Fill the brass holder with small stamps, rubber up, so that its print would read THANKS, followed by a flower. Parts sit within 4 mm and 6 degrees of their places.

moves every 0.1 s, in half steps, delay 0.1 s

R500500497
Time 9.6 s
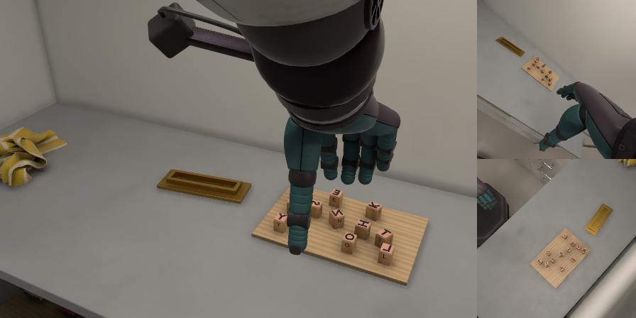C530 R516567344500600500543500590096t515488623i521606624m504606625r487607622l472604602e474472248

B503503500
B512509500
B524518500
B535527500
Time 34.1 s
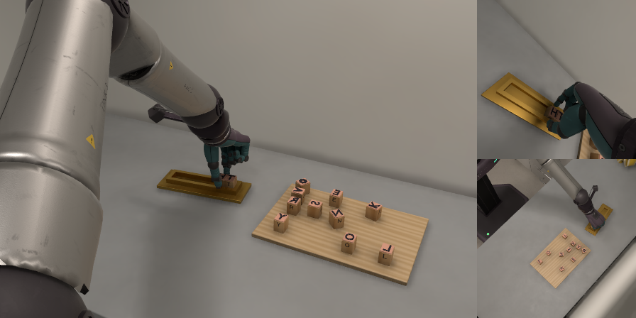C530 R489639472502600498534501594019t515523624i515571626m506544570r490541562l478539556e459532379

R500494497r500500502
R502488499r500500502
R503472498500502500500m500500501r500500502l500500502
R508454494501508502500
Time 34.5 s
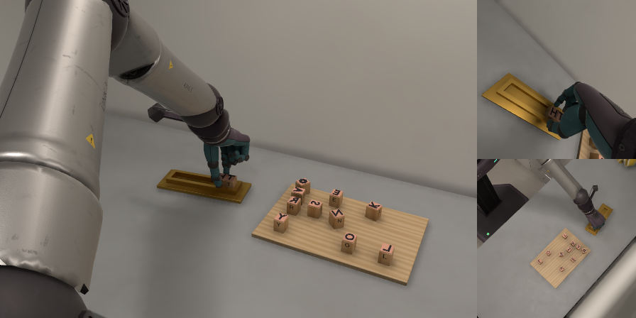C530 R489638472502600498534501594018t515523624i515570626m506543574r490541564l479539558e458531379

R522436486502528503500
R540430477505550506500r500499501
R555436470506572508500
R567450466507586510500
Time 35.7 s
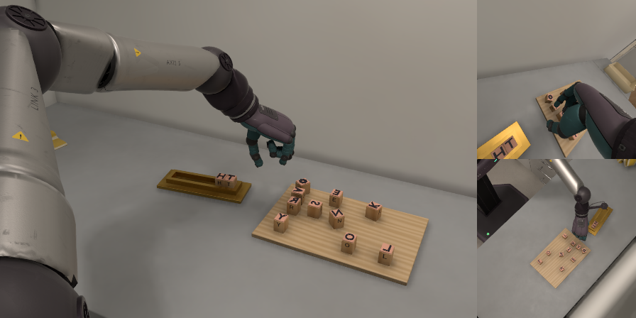C530 R516624459500599515600500498018t515524624i515570626m506543574r490540566l479539559e441547380

R546522472509564498500
R536518478506548498500
R522512486503530498500
R515506491502518499500
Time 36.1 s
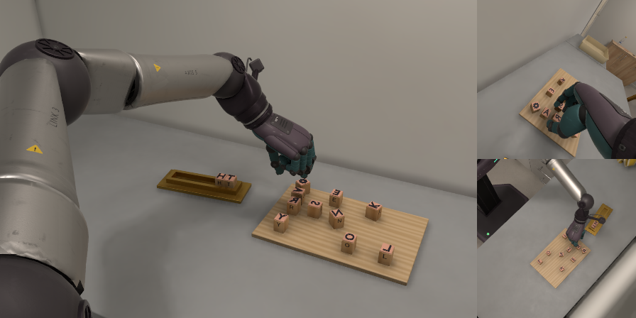C530 R524628455507598519593500463018t515524624i515570626m506543574r490540566l479539559e447554382

hold
R505500496500504500500
hold
hold
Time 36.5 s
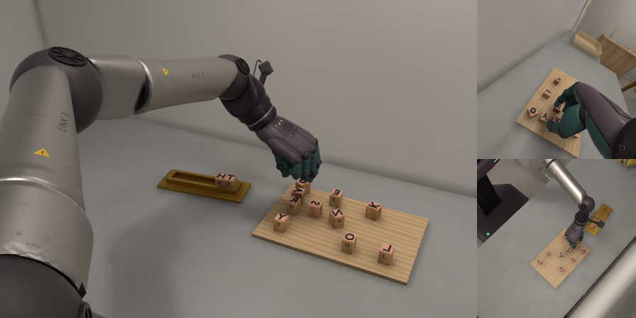C530 R526628455509598518591500458018t515524624i515570626m506543574r490540566l479539559e448555382

hold
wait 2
R501506502
R504516505
R506524508
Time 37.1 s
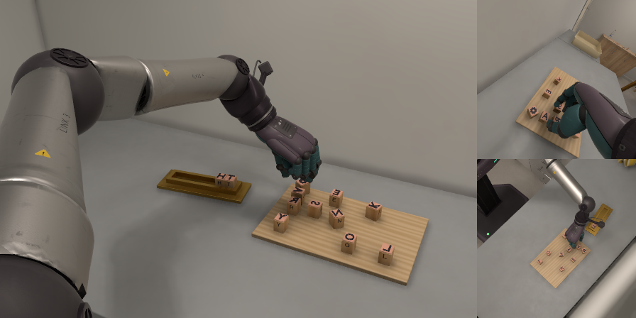C530 R526629455509598518591500458018t515524624i515570626m506543574r490540566l479539559e448555382

R508528507
R506530505
R504534502
R500532500503500500500
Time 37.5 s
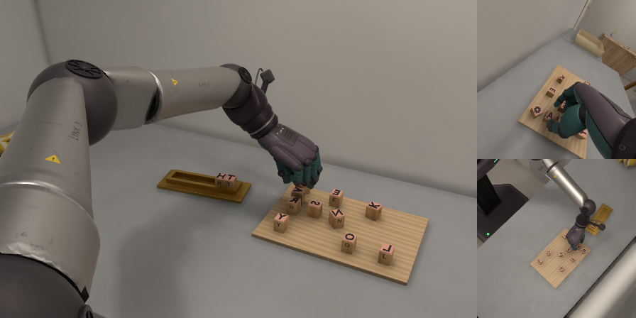C530 R526635457509598518591500458018t515524624i515570626m506543574r490540566l479539559e452560383

R502528499t500505500i500494500
R500520497
Rt500505500i500493500
R500504497t500505500i500493500
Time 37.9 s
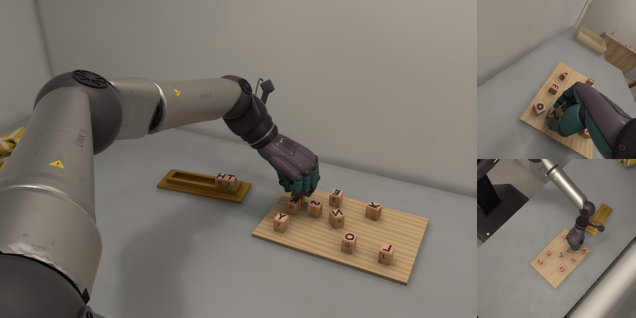C530 R526639457509598519591500458011t515528625i515565626m506543574r490540566l479539559e452562383

Ri500498500
Rt500503499i501495498
Rt500508498i501491497m500500497r500500498l500500498
Rt501508497i502490497r500500497l501500497
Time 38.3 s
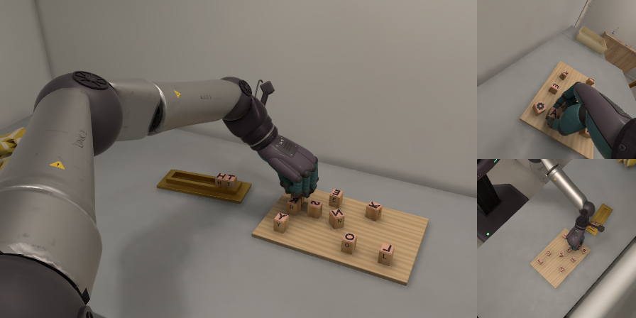C530 R526639457509598519591500458010t515528625i515562625m506543574r490540566l478539559e452562383

Rt501510497m500500497
R502486499m500500497r500500497l501501497
R502466499m500500497r500500497
R491440502500490500500m500500497l500501498
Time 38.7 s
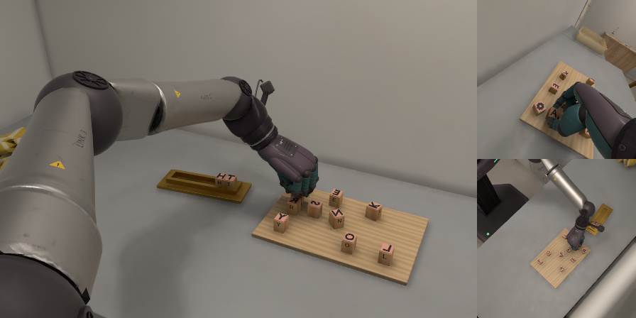C530 R526638457509598519591500458009t515529624i516562626m506544570r490540562l479540556e452562383

R475420507499472498500m500500497r500500497l500500498
R451418515499446496500
R431432523498424494500m500500497r500501497l500501498
R418454528498410491500
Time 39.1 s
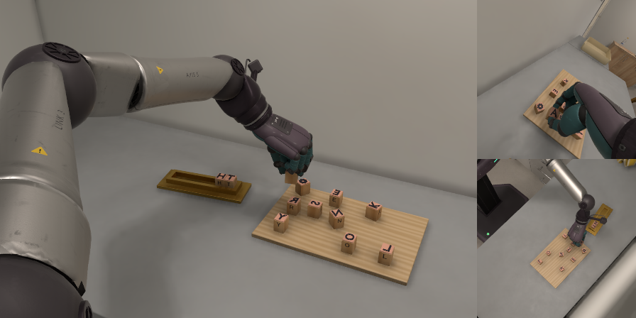C530 R520625459505598520598499481009t515529624i516562626m507544567r490540559l479540553e442550380

R413472532500402490500m500500497r500501498l500501498
R412486533503400490500
R410494531503398490500
R412504530504398492500i500491497m500501499r499501499l500501499
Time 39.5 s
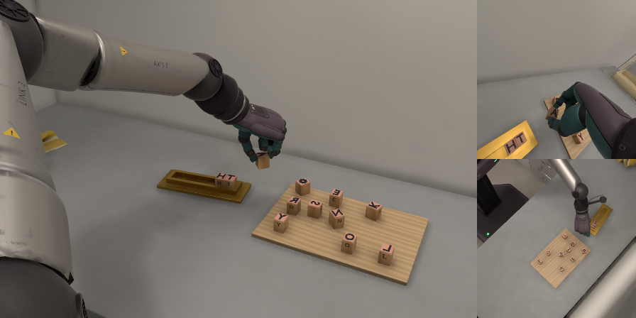C530 R506622465498598521593494536008t515530624i516562626m507544564r490541557l478541551e436535376

R410514531505398494500
R416522532506404495500
R422528533509412495500r500502499
R435526527508426497500
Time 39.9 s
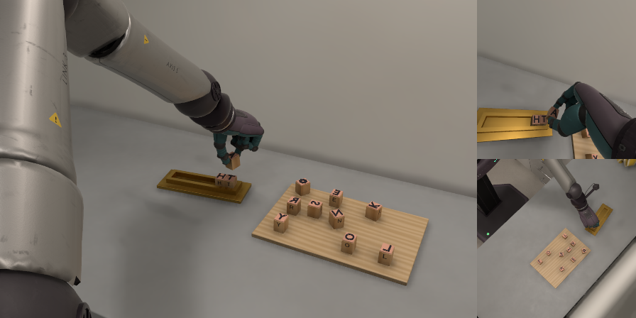C530 R491627470490598520561490579008t515530624i515562625m507545563r490542556l478542551e456521374

R451522522509442498500
R467516516506460501500
R482512509504474502500
hold
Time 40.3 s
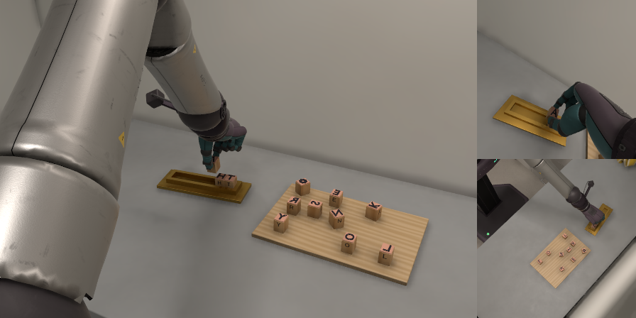C530 R483630473486597520536487592008t515530624i515561625m507545563r490543556l478542550e475522374

R500502500501494502500
hold
R500500497
hold
